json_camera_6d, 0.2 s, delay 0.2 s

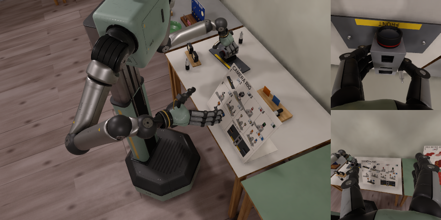R 135 -23 977, 85 -32 41, 52 65 -56, 126, tips 0 -75 145, 23 74 147, 0 74 147, -23 74 147. L 404 -382 1765, 40 42 81, -47 -66 58, 50, tips 0 36 145, 23 -31 146, 0 -31 146, -23 -31 146. Base. Camera 2082, -11 -60 -79
{"right": {"position": [0.135, -0.023, 0.977], "rotation": [0.087, -0.691, -0.718, 0.519, 0.646, -0.559], "gripper": 0.126, "thumb": [0.000, -0.075, 0.145], "index": [0.023, 0.074, 0.147], "middle": [0.000, 0.074, 0.147], "ring": [-0.023, 0.074, 0.147]}, "left": {"position": [0.404, -0.382, 1.765], "rotation": [-0.784, 0.617, 0.068, -0.472, -0.663, 0.582], "gripper": 0.050, "thumb": [0.000, 0.036, 0.145], "index": [0.023, -0.031, 0.146], "middle": [0.000, -0.031, 0.146], "ring": [-0.023, -0.031, 0.146]}, "base": [0.000, 0.000, 0.000]}

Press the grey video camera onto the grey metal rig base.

{"right": {"position": [0.135, -0.023, 0.977], "rotation": [0.086, -0.691, -0.717, 0.519, 0.646, -0.560], "gripper": 0.126, "thumb": [0.000, -0.075, 0.145], "index": [0.023, 0.074, 0.147], "middle": [0.000, 0.074, 0.147], "ring": [-0.023, 0.074, 0.147]}, "left": {"position": [0.404, -0.378, 1.770], "rotation": [-0.784, 0.617, 0.067, -0.472, -0.662, 0.582], "gripper": 0.035, "thumb": [0.000, 0.001, 0.133], "index": [0.023, -0.012, 0.141], "middle": [0.000, -0.011, 0.141], "ring": [-0.023, -0.011, 0.141]}, "base": [0.000, 0.000, -0.001]}
